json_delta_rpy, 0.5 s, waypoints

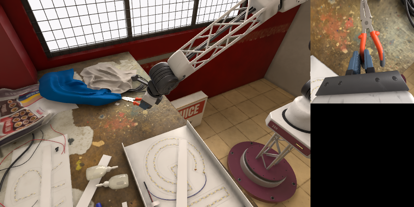R 961 -308 70, 33 -33 -88, -69 -72 1, 13. Camera 1179 237 622, -33 -65 -68, -89 45 0

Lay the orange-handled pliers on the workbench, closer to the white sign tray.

{"arm": {"position": {"x": 35.5, "y": 43.0, "z": -40.3}, "rotation": {"roll": 0.0, "pitch": -0.1, "yaw": 0.1}, "grip": 0.00}}
